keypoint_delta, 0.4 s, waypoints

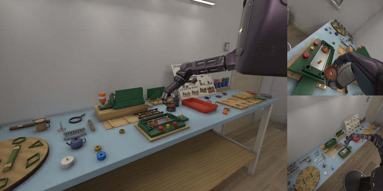R 140 258 699, -1 100 0, -96 -1 -28, 37, tips 13 13 105, 20 63 105, 5 62 105, -8 36 47, -18 35 43. Base. Camera 355, 0 29 96, 100 1 0

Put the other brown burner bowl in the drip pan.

R500500500486500496514500504t501519497i499490498m500492498r500500500l500500500 B522545500
